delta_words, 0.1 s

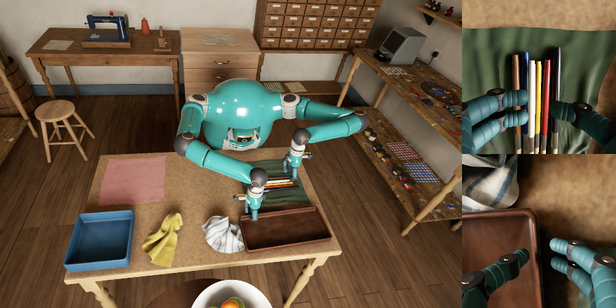R 149 966 654, 0 100 0, -18 0 98, 23, tips 0 -19 145, 12 21 147, -12 21 146. L 335 930 854, -1 100 0, 13 0 -99, 21, tips 0 20 130, 12 -18 131, -12 -18 131. Base. Camera 1000, 5 69 72, 100 -7 0

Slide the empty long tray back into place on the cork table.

R down 2 near 1 tipaway 0 open 1t500500500i500498500m500498501 L close 1t500500500i500500500m500500500
